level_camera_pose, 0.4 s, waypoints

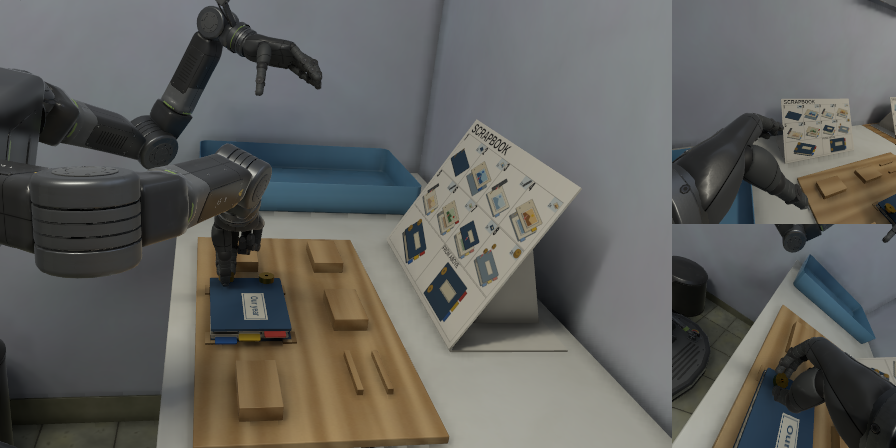R -131 473 974, 0 100 0, -11 0 99, 17, tips 15 31 124, 23 62 125, 6 63 125, -10 41 58, -21 40 52. L -74 229 1351, 33 66 -68, -94 28 -18, 96, tips 15 12 123, 21 -106 124, 4 -106 125, -13 -107 122, -28 -104 102. Base. Camera 521, 3 36 93, 100 -10 0
R467618494500600500489500599017t500500500i500500500m500500500r500500500l500500500 L482557588533566432406528482096t500500500i500500500m500500500r500500500l500500500 B500500500

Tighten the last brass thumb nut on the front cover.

R467618494500600499546500589002t500508498i499497499m500494498r500501498l500501498
